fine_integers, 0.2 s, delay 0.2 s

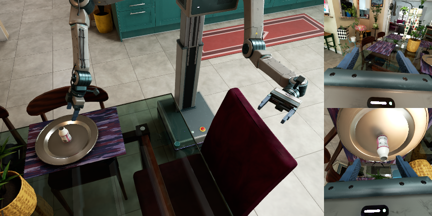R 330 -830 174, 9 -48 -87, 98 20 -1, 80. L 780 -53 384, 44 -90 0, -90 -44 0, 85. Camera 1211 -626 1058, -64 20 -74, 30 95 -1
32967,-83009,17447,17136,21015,-4559,7996,77979,-5294,38446,15389,-9617,15337,8520

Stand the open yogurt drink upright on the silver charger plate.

done
